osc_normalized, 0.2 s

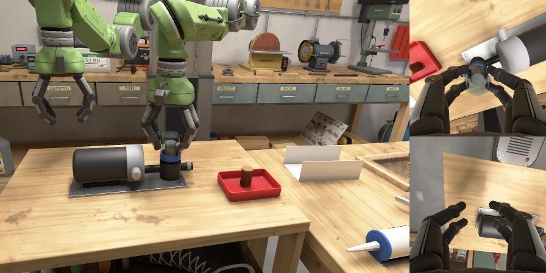R 449 -366 128, 0 0 -100, -18 98 0, 41, tips 18 -29 147, 18 29 147, -18 29 146, -18 -29 147. L 539 -146 88, 0 0 -100, -44 -90 0, 31, tips 18 23 145, 18 -23 145, -18 -24 146, -18 24 145. Base. Camera 1134 -247 348, -89 27 -37, 26 96 6

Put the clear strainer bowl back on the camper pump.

[0.000, 0.000, 0.000, 0.000, 0.000, 0.000, 0.34, 0.000, 0.000, 0.000, 0.000, 0.000, 0.000, 0.000, 0.000, 0.000, 0.000, 0.000, 0.000, 0.001, -0.002, -0.002, 0.002, 0.000, 0.581, 0.31, 0.002, 0.028, 0.003, 0.000, -0.027, 0.004, 0.000, -0.023, 0.004, 0.000, 0.028, 0.005, 0.000, 0.000, 0.000]
